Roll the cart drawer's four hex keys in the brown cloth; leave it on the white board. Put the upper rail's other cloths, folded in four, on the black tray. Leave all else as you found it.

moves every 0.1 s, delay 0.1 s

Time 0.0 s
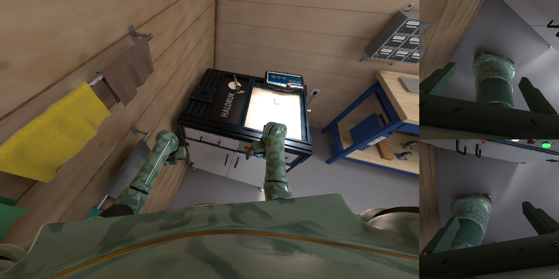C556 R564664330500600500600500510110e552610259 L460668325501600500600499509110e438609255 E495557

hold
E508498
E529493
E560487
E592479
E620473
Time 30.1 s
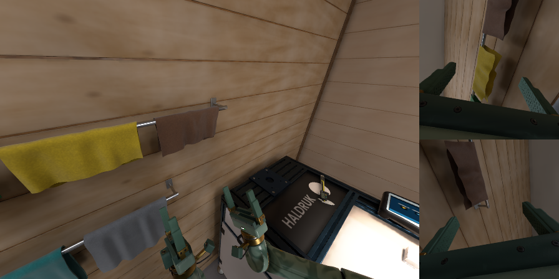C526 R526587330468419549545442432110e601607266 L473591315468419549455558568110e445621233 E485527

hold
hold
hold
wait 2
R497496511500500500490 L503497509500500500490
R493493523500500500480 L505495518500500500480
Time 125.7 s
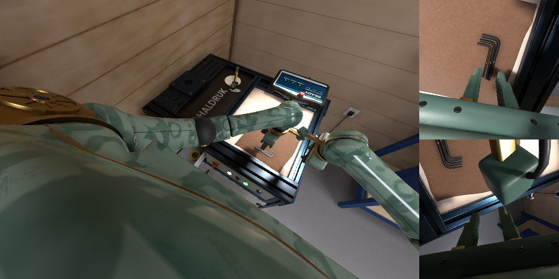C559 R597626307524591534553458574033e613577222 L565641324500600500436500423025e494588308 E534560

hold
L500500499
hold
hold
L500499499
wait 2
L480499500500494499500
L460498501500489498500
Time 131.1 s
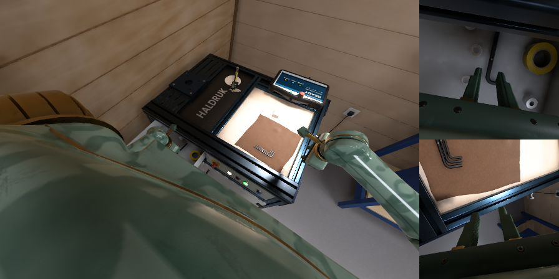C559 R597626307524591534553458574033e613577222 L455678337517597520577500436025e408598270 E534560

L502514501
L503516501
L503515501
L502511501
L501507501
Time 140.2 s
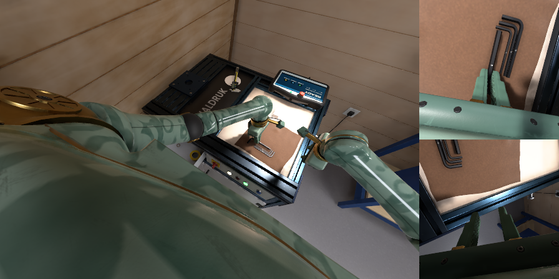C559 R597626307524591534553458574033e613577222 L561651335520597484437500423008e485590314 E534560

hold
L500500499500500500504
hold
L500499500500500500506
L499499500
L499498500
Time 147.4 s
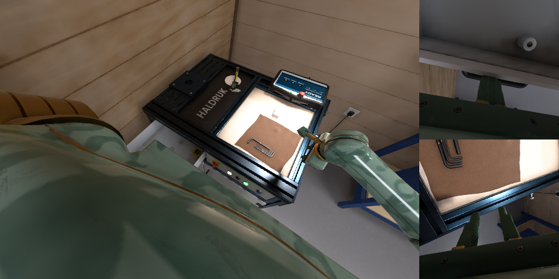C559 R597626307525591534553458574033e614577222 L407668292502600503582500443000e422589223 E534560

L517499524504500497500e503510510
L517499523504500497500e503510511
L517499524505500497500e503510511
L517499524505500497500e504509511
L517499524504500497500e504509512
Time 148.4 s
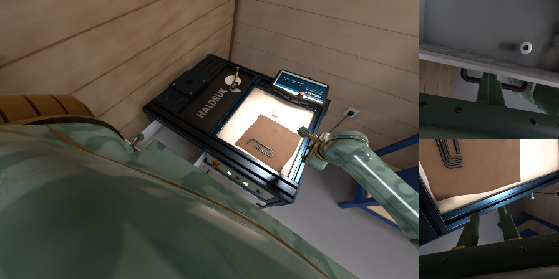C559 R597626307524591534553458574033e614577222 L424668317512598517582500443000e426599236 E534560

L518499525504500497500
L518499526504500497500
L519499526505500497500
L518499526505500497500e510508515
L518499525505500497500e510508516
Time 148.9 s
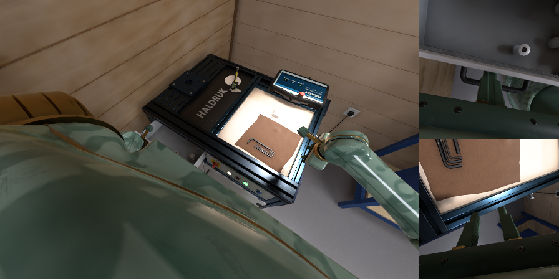C559 R597626307524591534553458574033e614577222 L434668331517595525582500443000e429604245 E534560

L518499525505500496500e508507516
L518499525504501496500e507507517
L518499524504500497500
L514499519503500498500
L509499512502500499500
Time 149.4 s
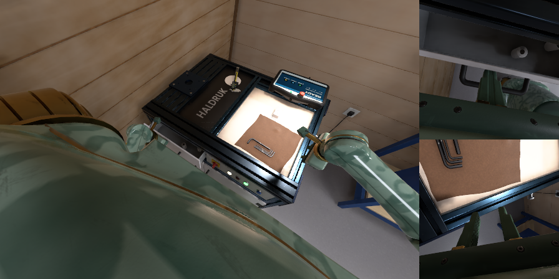C559 R597626307524591534553458574033e614577222 L444668344522592532582500443000e434608254 E534560

L506500509502500499500
L506500509
L506500509501500499500
L506499509501500499500
L507499509
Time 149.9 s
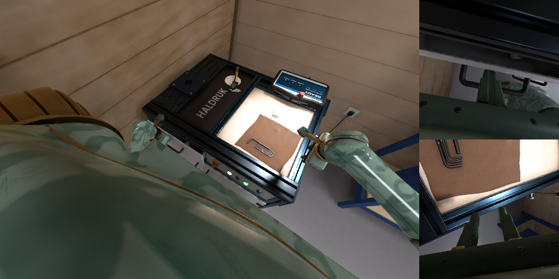C559 R597626307524591534553458574033e613577222 L447668349523591533582500443000e435609258 E534560

L506499509502500499500
L504499506
hold
L500500500
hold
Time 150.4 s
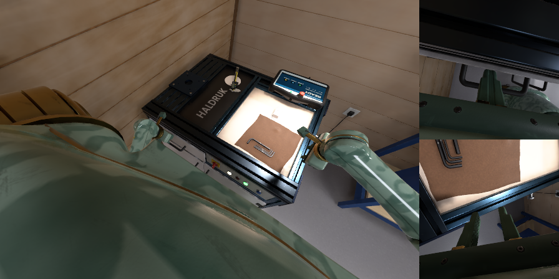C559 R597626307524591534553458574033e613577222 L449668352524590535582500443000e436610261 E534560

hold
hold
L501500502
L502500503
L502499503
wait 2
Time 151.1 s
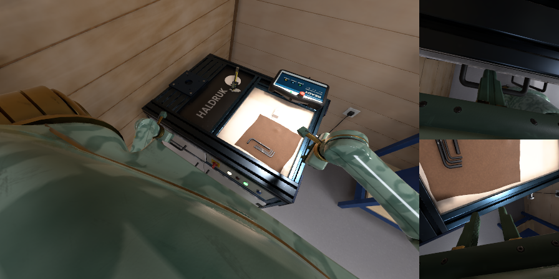C559 R597626307524591534553458574033e613577222 L450668353524590535582500443000e436610262 E534560

L501500501
L502500503
hold
L502500503500500500500
hold
hold
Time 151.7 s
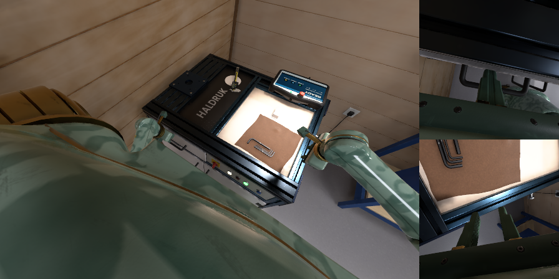C559 R597626307524591534553458574033e614577222 L450668353524591534582500443000e437610263 E534560

L498498496
L494497489
L492496484
L492496484e498497485
L495498490e501498491
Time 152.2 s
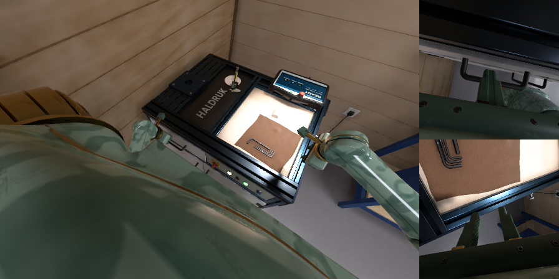C560 R597626307524591534553458574033e613577222 L448666349524591535582500443000e435609258 E534560

hold
hold
hold
L501485495498505501500
L504470491497510503510
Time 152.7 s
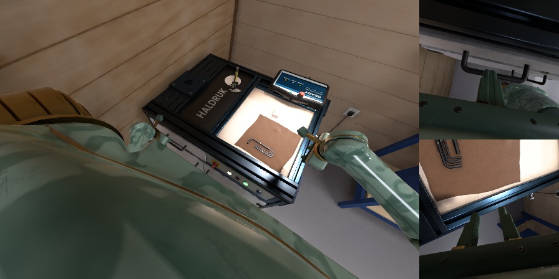C560 R597626307524591534553458574033e613577222 L447666347524591535582500443000e435609255 E534560

L505466490496511504507
R499499499 L505466490495511504508
L505466490495512503500e486498508
R499500499 L506468490496512503503
R495502498498500501500 L516478492497513504500
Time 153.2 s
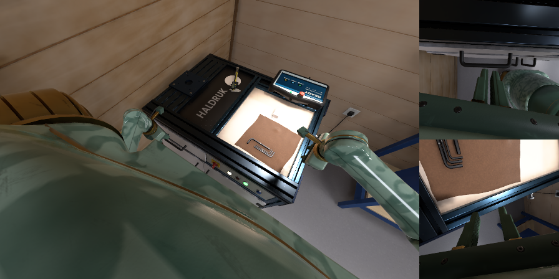C559 R597626307524591534553458574033e613577222 L449648341524594524569501428006e428607257 E534560

R490504496497500502500 L526488494497516504500
R488504495496500503500 L530493495498517504500
R487504495496499503500 L531494495498516504505e505503517
R487504495496499503500 L531493494498516504500e508504518
R487505495496500503500 L531493494498516504500e508504520
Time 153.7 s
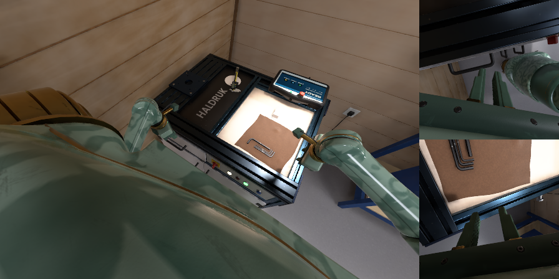C559 R592628305521593529554464576033e612577223 L462641338521597513546502411013e426607265 E534560

R488505495496500503500 L530493495498516505500e509503522
R488505495496500503497 L531493495498516504504e511502523
R487505495496500503500 L531493495498516504500e512502523
R487504495496500502500 L530493495498516504503e506499529
R488504495496500503500 L531493495498516504500e497493537
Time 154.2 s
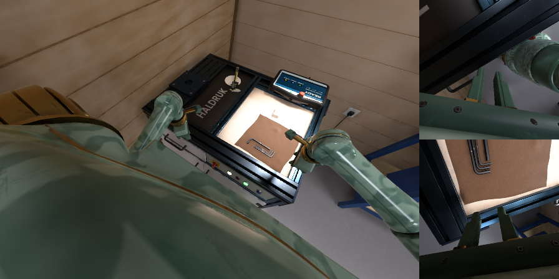C559 R585630302515596522555473579030e610579226 L479637335515599504516502401017e432609277 E534560

R488504495496500503500 L530494495498516504500e494489543
R487505494495500503500 L531497494499516503500e499489539
R487505494495500503500 L533501492500515502503e507492531
R488505494496500503500 L534503491500515502500e516495524
R488506493496501503500 L535503491500515501500e520496522
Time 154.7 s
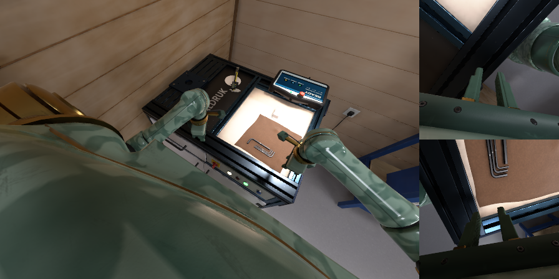C560 R578633299510598514557483581030e608580228 L496636331508600500485501401023e433605297 E534560

R487506493495501503500 L535503491501515501500e524498516
R487505493495500503500 L534503491501515502503e530501509
R487504493496501504500 L534502491500515502500e533502504
R488505493496501504500 L534502491500515502500
R488506494495500503500 L534503491501515502500
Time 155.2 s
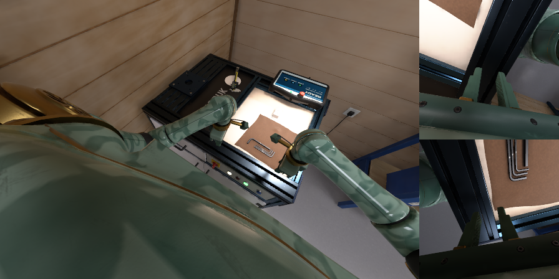C560 R572636296505600507558492581030e606581230 L513637327503600499460501408026e448604305 E534560

R488505494495501503500 L532503492501514502500
R492502496 L519501495501508501500
L506499498
L500499500500500499500
hold
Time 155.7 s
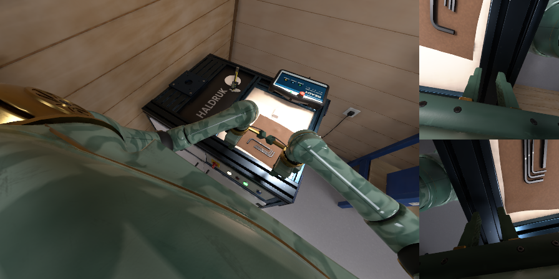C560 R566638294500600500560500580030e604582232 L528639323499600500441500419026e460603306 E534560

hold
hold
B504498497
B511496493
B516494489
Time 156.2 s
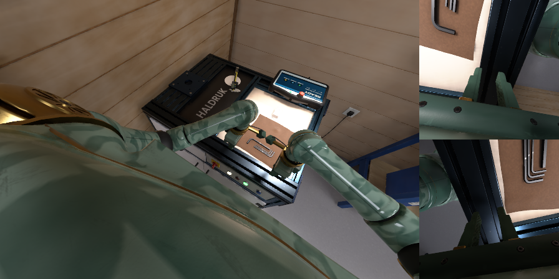C559 R567638294500600500560500580030e605582232 L528638324500600500441500419026e461603306 E534560

B519492487
B520492487
B517493489
B511495492
hold
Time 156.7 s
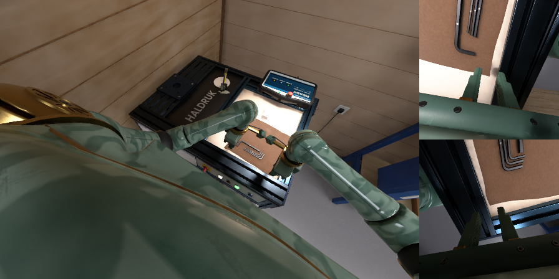C560 R566638294500600500560500580030e604582232 L528639324500600500441500419026e460603305 E534560

hold
hold
hold
hold
hold
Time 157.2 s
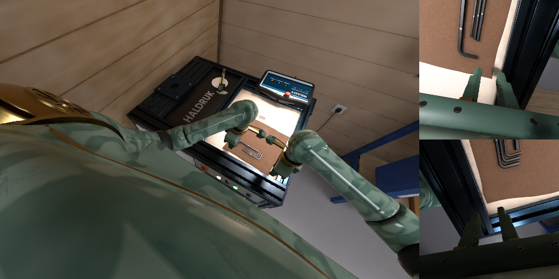C559 R566638294500600500560500580030e605582232 L528638324500600500441500419026e460603306 E534560

hold
Re502502501 Le501503503
R500499500e504504502 L500499500e501506505
Re505506503 Le501508507
R500498500e505506504 L500498500e501508509
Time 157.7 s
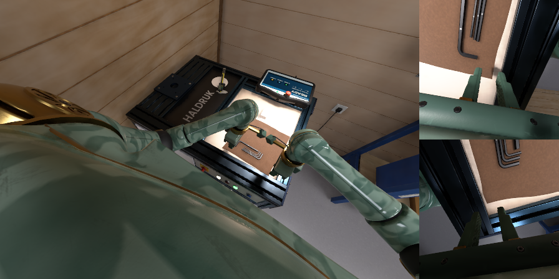C559 R566636293500600500560500580030e605581232 L528637323500600500441500419026e460602306 E534560

Re506507504 Le501508513
Re507508506 Le500507518
Re507508506 Le499506523
Re508508507 Le499504525
Re508508507 L501499500e500503526
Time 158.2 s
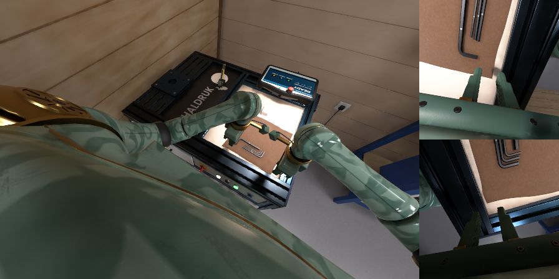C559 R565628292500600500560500580030e608577233 L527628322500600501441500419026e459598313 E534560

R499499499e508508508 Le500502526
Re508507508 Le500501526
R500500499e508506508 Le501500524
Re508506508 Le501500522
Re507506509 Le502501521
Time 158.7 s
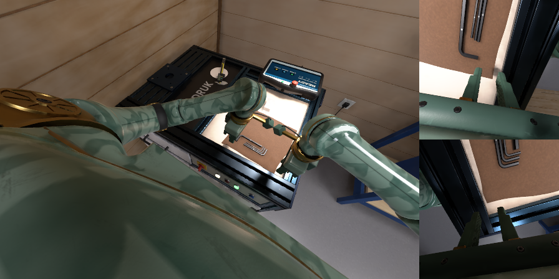C560 R564616290500600501560499580030e611570235 L525617320500600501441500419026e458588325 E534560

Re507506509 Le503501520
Re507505509 L500500500e503501519
Re506504509 Le503501517
R500501500e505503507 Le503500513
Re503502505 Le502500509
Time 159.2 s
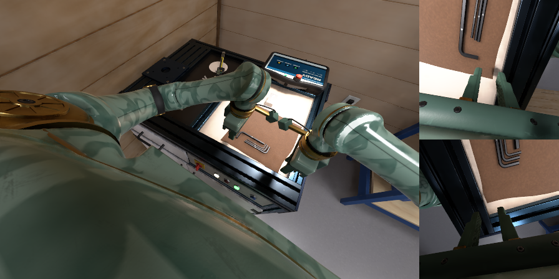C560 R562605287500600501560499580030e613562237 L523606317500600500441500419026e458578333 E534560

R499500499e502502504 L500500499e501501506
Re502502503 L500501499e501501504
Le500501502
hold
hold
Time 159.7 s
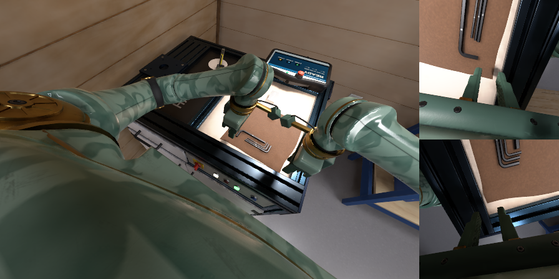C560 R561602286500600501559499580030e614559237 L523602316499600500441500419026e458574335 E534560

hold
E489497
E464488
E432477
E405468
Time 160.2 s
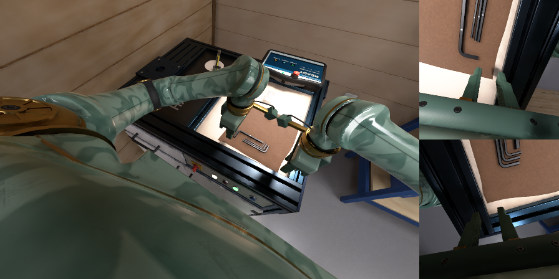C559 R560602288500600501558500582030e614559240 L521602317499600500443500418026e456574334 E533560

E394465
E403468
E431477
hold
hold
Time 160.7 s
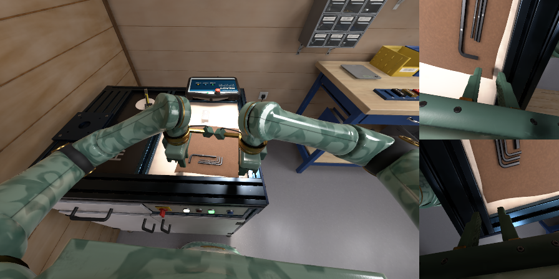C549 R525605307500600500509500600030e595562293 L477605313499600500492500400026e412577295 E503550

hold
hold
hold
hold
R499501500500500500497 L499501500
R495506502 L497506500e496503496
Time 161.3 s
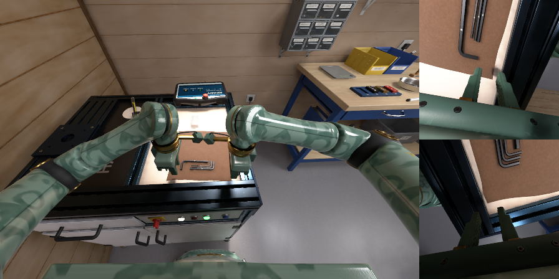C548 R521605308500600500503500600030e592563298 L472606311499600500497500400026e409578290 E500549

R490512504 L494511500e493505493
R487514505500500500500 L493513500e492506492
R486514505 L492513501e492505492
R487514504500500500500 L493514501500500499500e491505491
R489513504 L494513500e492504492
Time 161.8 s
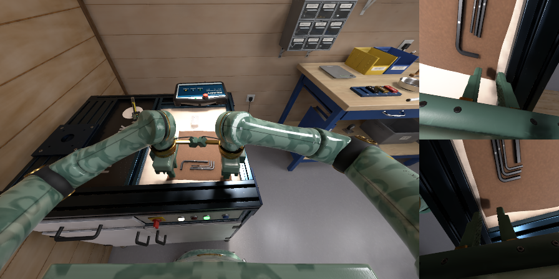C548 R515612311500600500504500600027e586567298 L469612312500600500497500400026e406580286 E500549

R493508502 L496507500e495502495
hold
hold
L500500499
R500500500
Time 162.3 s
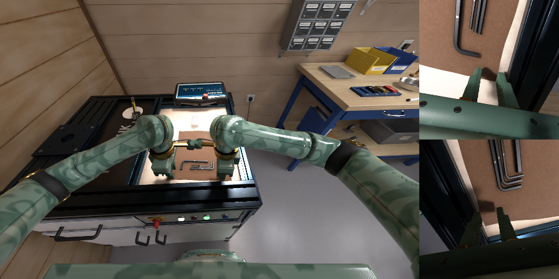C548 R513615311500600500503500600027e583570298 L468615312500600500497500400026e403581284 E500549

R500503500 L500503500
R500506500 L500506500
R500507500 L501507499
R499507500 L501507499
R499505500 L500506499
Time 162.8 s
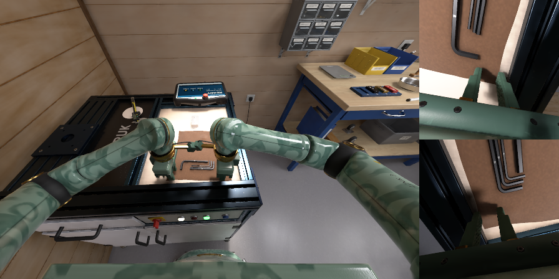C548 R513618312500600500504500600027e583572297 L468618312500600500497500400026e404583283 E500549

R500504499 L500504500
R501503499 L500503500
R501503500 L500503500
R500502500
hold
